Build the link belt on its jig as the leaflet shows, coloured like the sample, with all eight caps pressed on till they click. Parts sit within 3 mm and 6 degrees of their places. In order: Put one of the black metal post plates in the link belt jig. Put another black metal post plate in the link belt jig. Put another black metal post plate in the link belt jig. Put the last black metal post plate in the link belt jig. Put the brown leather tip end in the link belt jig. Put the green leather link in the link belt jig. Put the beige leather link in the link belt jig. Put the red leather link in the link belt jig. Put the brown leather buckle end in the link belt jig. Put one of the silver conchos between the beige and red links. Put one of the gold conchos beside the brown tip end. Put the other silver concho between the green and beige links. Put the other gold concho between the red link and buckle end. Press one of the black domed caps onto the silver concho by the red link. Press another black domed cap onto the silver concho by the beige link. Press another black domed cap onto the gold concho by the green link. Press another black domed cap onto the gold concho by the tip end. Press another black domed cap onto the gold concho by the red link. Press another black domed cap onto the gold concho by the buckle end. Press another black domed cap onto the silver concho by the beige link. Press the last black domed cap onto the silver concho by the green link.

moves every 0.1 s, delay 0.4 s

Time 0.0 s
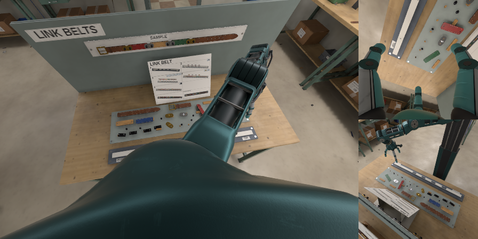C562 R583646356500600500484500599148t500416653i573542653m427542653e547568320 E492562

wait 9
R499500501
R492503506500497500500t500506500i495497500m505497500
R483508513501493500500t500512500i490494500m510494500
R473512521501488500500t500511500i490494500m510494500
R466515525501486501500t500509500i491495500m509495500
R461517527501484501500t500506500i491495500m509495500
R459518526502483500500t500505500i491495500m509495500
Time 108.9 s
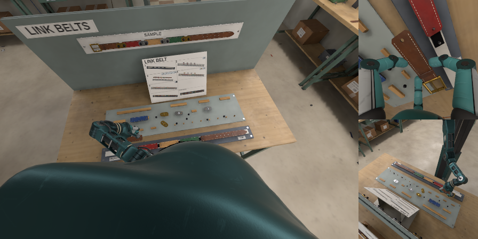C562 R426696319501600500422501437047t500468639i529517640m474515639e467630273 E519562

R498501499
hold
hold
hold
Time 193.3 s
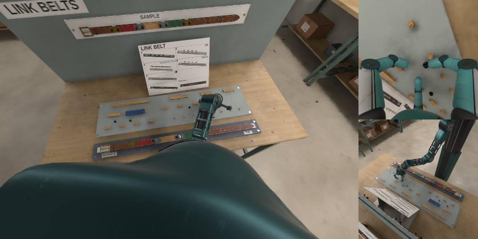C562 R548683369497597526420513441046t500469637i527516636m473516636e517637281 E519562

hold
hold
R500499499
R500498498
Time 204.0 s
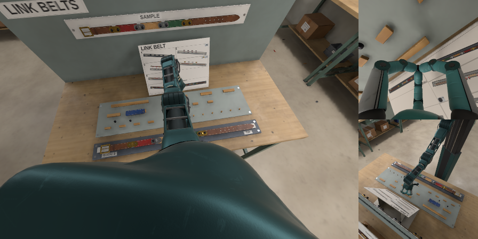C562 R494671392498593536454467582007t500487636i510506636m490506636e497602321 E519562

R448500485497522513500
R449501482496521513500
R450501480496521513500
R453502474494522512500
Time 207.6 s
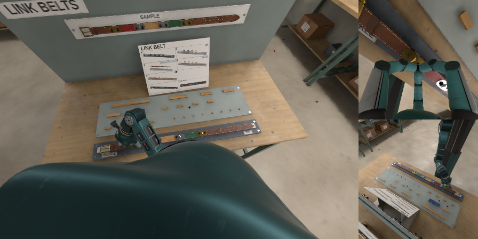C562 R443675307500600500591500542007t500487637i510506637m490506636e494642265 E519562

R500505500i492497495m509496493
R500505500i491497494m510496492
R500507500t500506496i490497493m511495491
R499507500i489496493m512495491
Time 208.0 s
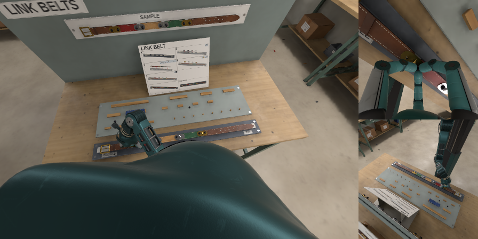C562 R443678307500600500591500542007t500487637i510506636m490506636e495642265 E519562

Rt500507496i489496493m512495491
Ri489496493m512495491
Ri489496493m512495491
Ri489496493m512495491
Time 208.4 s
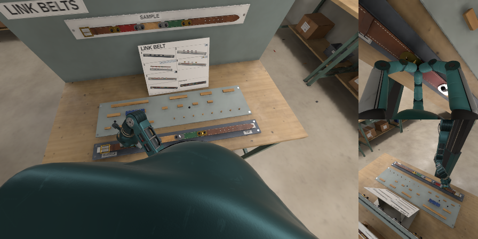C562 R442678308499600500591501543007t500487636i510506636m489506636e495642265 E519562

Rt500505498i491497496m509496494
R499504500t500502499i497499498m503498498
R499502500t500499500i501500500m499500500
R499501500t500498500m499501500
R500499500t500497500i502501500m498501500
R500496499
R500493499t500499500i502501500
R500490500i502501501m499501501
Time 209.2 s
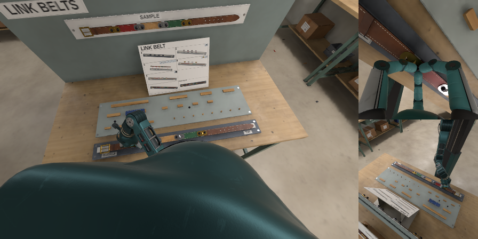C562 R442678308500600500591500542008t500487636i510506635m489506635e495642264 E519562

R499489501500501500500i502501501
R494491506500504500500t500499501m499501501
R488494512500507500500
R481497519500511500500
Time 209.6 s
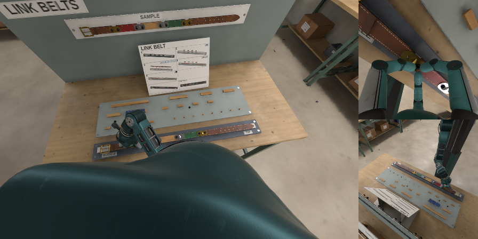C562 R443677307500600500590500543013t500484636i512507635m488507635e495642265 E519562

R476499524500514500500
R472500526500517500500
R471499527501518500500
R470499528501518500500
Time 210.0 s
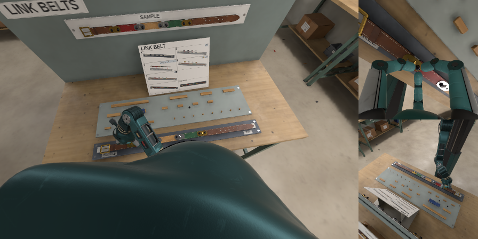C562 R439673311500600500593500536015t500484637i513508636m487508636e493641267 E519562

R470500529501517501500
R470500529501517501500
R471500528501518501500
R471500528500518500500
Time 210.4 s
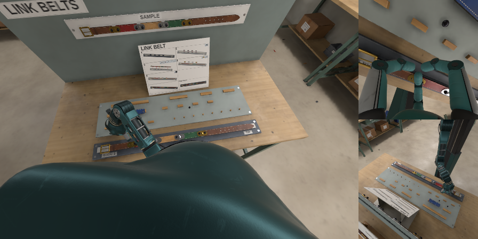C562 R428673321501600500599500513015t500484637i513508636m486508636e485638274 E519562

R471502527500517500500
R475505524501515501500
R480509519501512501500
R487509513501508501500
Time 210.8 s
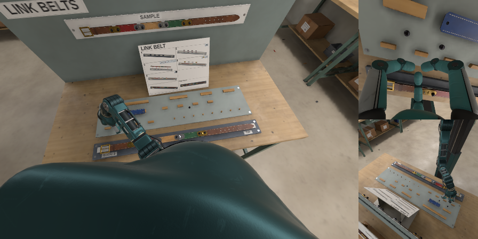C562 R415673333500600500599500488015t500484637i513508636m486508636e477631282 E519562

R493507508501505500500
R497504504
hold
R500501500
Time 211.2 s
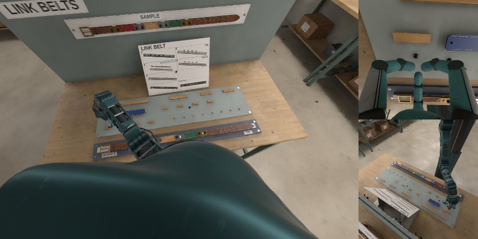C562 R406676342500600499595499469015t500484637i513508636m486508636e468624289 E519562

hold
hold
R500500500
hold
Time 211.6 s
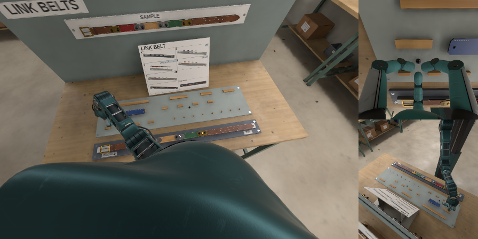C562 R404677344500600500594500466015t500484637i513508636m486508636e466621290 E519562

hold
R500505500
R500511500
R500515500
R500515500t500501500
R500511500t500503498i497499498m503498498
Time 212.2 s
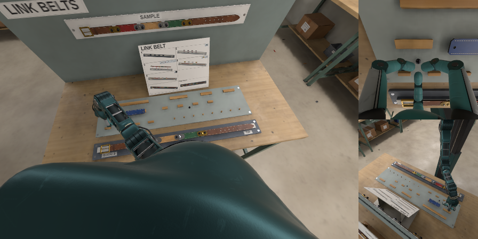C562 R404678343500600500594500466015t500484637i513508636m486508636e466622290 E519562

R500507500t500502500i499499501m501499501
R500503500t500503498i497498498m503498498
Rt500505497i494497496m506496496
Rt500499501i501500501m499500501
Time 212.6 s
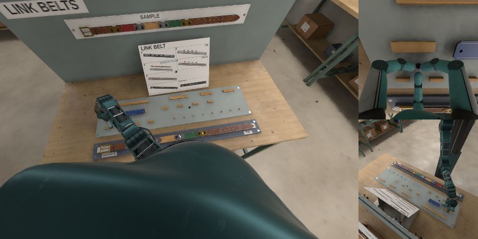C562 R404683343500600500594500466015t500484637i513508636m486508636e466621290 E519562

Rm499501502
Rt500501500i498499499m502499499
Rt500503498i496498497m504498497
Rt500504498i495497497m505497497
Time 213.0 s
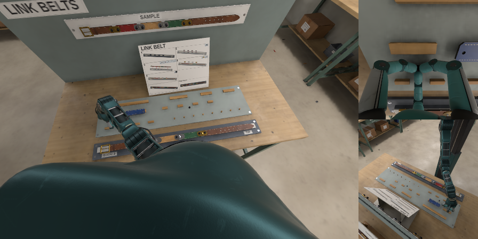C562 R404685344500600500594500466008t500487635i511506634m490506635e466621290 E519562

Rt500502499i497498499m503498499
Rt500503499i496498498m503498498
Rt500503498m504498497
Rt500504498i495497497m505497497
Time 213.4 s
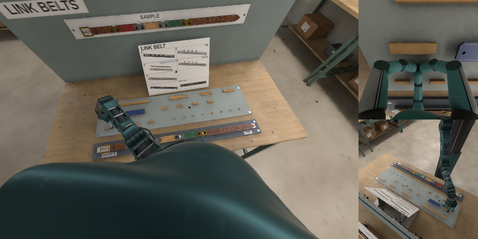C562 R404685344500600500594500466008t500487635i511506635m490506635e466621290 E519562

R500498500t500504497i494497496m506497496
R500494500i493496495
R500490500t500505497m507496495
R501487499i492495494m508496494
R503483497t500506496m508495494
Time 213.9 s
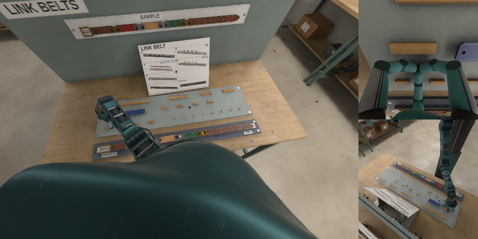C562 R404684344500600500594500466007t500488636i510506636m490506635e466621290 E519562

R506480493i491495493m509495493
R513481484
R520485474
R526492467
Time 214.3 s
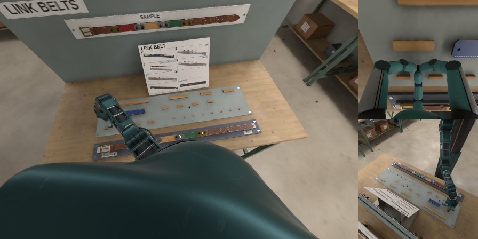C562 R404680343500600500594500466007t500488636i510506636m490506635e466622290 E519562

R529497463
R531500461
R531501461
R530501461
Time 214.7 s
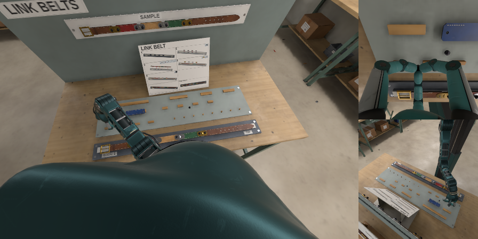C562 R410673336500600500594500466007t500488636i510506636m490506635e471628284 E519562

R530501462
R526502467
R521504473
R514503482
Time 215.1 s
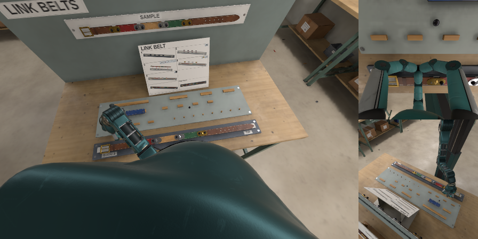C562 R423673320500600501594501466007t500488636i511506636m490506635e482637272 E519562

R508502490
R503501496
R501501498
hold
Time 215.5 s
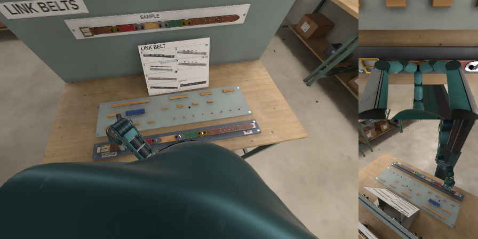C562 R433674308500600501594500466007t500488636i510506636m490506635e493643261 E519562

hold
hold
hold
hold
R500505500
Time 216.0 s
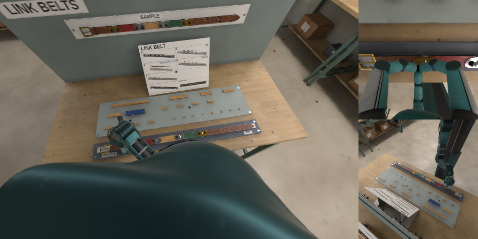C562 R435674306500600500594500466007t500488636i511506636m490506635e495643259 E519562

R501508500
R501509500
R500506500
R500505500500500501500
R500505500
R500505500
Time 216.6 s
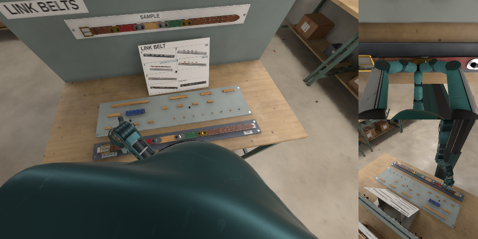C562 R435676306501600500594499466007t500488636i511506636m490506635e496643258 E519562

R500505500
R500506500
R500507500
Ri490495493m509496494
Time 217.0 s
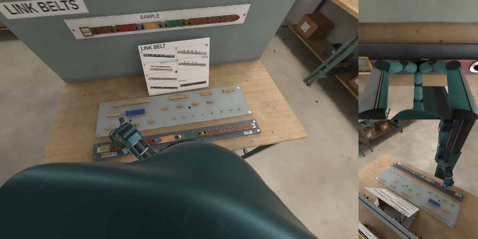C562 R435678306499600500594500466007t500488636i511506635m490506635e496644258 E519562

R499506500
hold
hold
R499504500t500503498i495497497m505498497
R499502500t500501500i499500500m501500500
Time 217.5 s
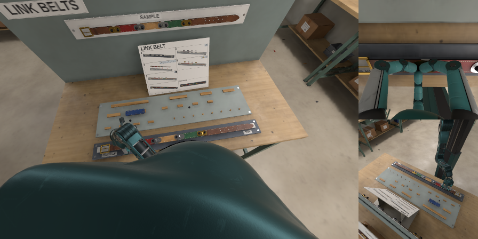C562 R434679306499600500594501466008t500487635i511506635m490506635e496644258 E519562

R499500500t500499500i501500500m499500500
R499499500t500498500i502501500m498501500
R500497500t500497500
R500494500t500498500
R500490500i501501501m498501501
R500489501t500499501m498501501
